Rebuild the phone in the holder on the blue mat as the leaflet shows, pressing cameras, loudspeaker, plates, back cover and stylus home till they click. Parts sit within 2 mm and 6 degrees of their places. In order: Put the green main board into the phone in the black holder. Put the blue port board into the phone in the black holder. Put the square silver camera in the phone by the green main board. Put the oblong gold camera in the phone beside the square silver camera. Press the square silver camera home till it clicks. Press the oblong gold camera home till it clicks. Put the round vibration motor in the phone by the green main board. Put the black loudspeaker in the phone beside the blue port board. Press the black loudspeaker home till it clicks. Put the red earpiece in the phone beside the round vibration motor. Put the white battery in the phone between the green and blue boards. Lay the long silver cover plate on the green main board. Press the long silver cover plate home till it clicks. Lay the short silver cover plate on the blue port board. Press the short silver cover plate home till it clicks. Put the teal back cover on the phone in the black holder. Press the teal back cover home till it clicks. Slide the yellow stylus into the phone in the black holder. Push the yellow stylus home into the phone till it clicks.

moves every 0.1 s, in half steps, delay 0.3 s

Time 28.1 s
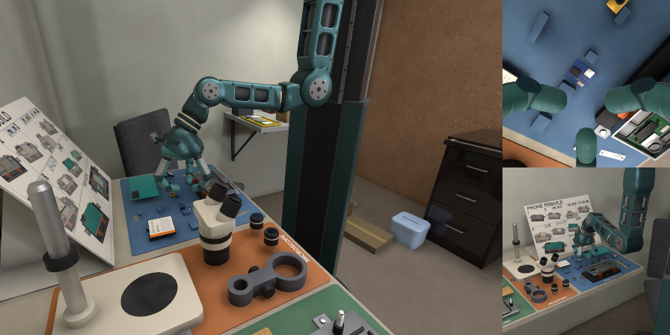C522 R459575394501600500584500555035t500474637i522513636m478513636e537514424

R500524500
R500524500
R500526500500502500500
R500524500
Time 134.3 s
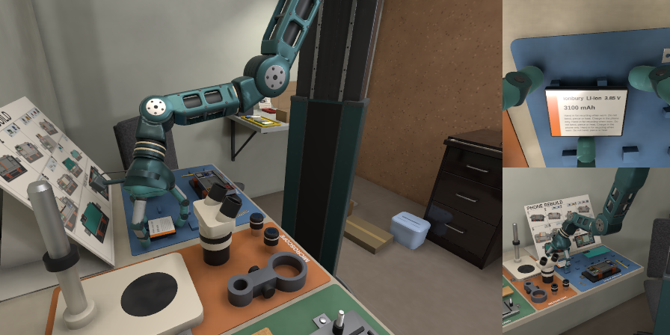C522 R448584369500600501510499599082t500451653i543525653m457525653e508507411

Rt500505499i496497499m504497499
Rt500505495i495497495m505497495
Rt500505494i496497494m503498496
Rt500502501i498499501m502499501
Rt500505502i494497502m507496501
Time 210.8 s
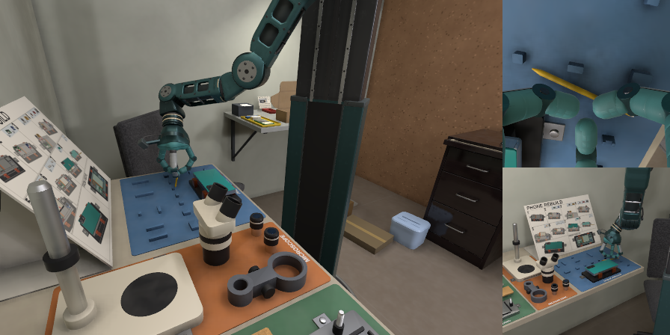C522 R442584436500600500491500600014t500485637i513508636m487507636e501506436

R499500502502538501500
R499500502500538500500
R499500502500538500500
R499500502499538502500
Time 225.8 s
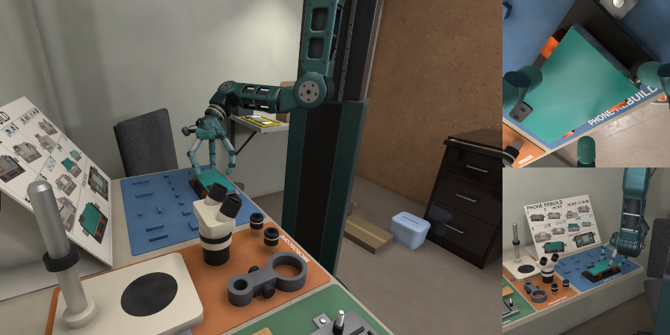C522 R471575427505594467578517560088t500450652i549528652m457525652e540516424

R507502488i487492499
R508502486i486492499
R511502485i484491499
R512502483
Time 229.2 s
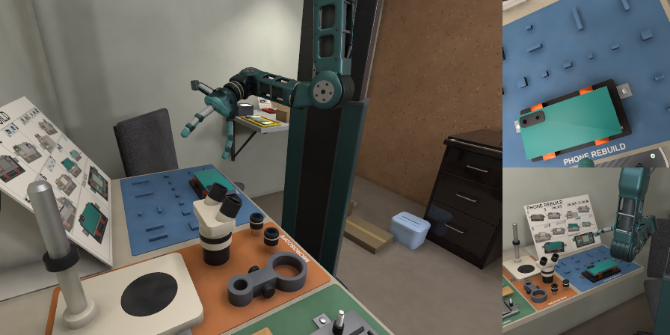C522 R463551428445579473524545586148t500415653i572542653m427542652e549515416

R491486505507484534500
R494488504508488527500
R495492502505490519500
R498496499502494510500
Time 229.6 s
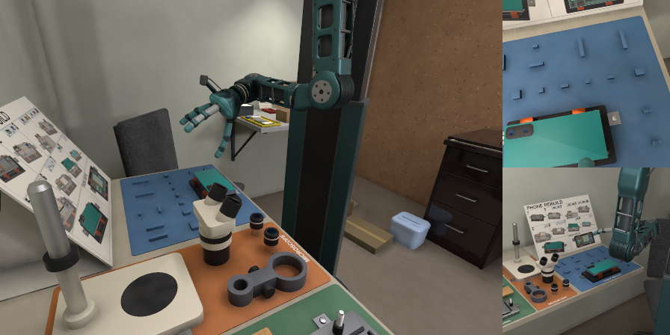C522 R461548429431565470502544590148t500415653i572542653m427542652e548515415

R500498500
hold
R500500500
hold
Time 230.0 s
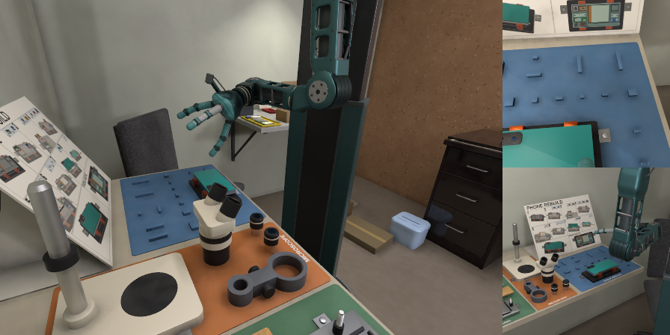C522 R460546429425557467491541591148t500415653i572542653m427542652e547515416

hold
hold
hold
hold
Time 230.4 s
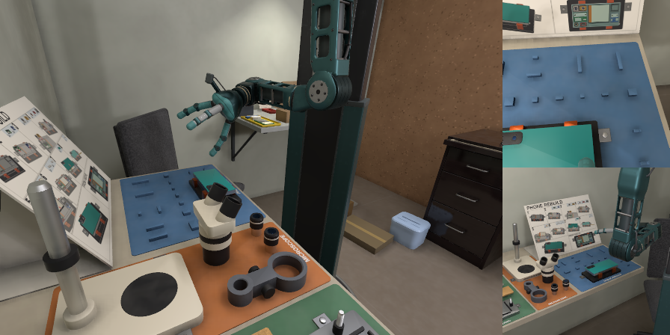C522 R460546429425558467492541591148t500415653i572542653m427542652e547515416

hold
hold
hold
hold
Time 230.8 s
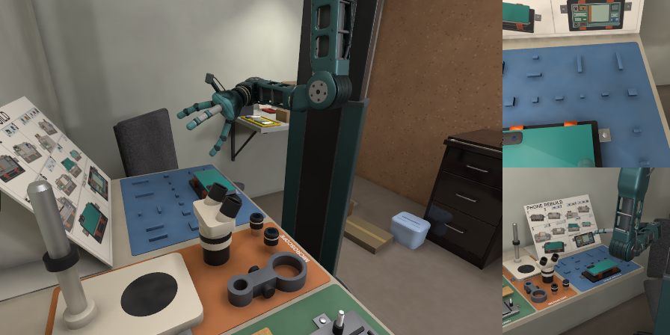C522 R460546429425558467492541591148t500415653i572542653m427542652e547515416

done
